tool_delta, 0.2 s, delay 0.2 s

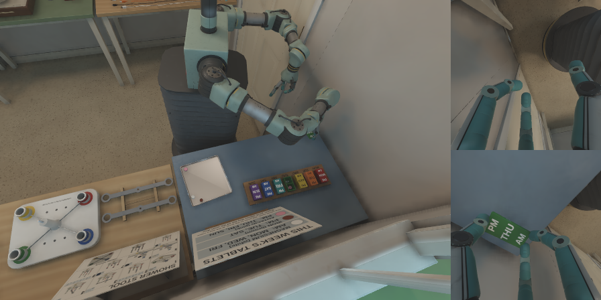R 508 899 635, 1 100 0, -40 0 91, 54, tips 0 -74 147, 12 7 146, -15 6 146. L 399 860 861, 0 100 0, -88 0 -47, 61, tips 0 85 146, 13 -8 146, -14 -7 146. Base. Camera 959, 7 88 47, 100 -7 0

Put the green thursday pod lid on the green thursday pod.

R603414488498495508485t500521504i499487496m502488496 L501500500500500500500t500500500i500500500m500500500 B500500500
